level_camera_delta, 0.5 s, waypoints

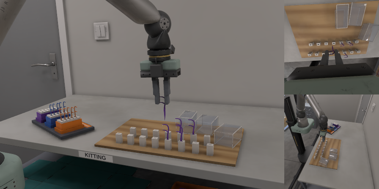R 51 220 840, 3 100 -1, 93 -3 -37, 19. Base. Camera 359, -1 23 97, 100 5 0

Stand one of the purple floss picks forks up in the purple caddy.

R398451553500424502498
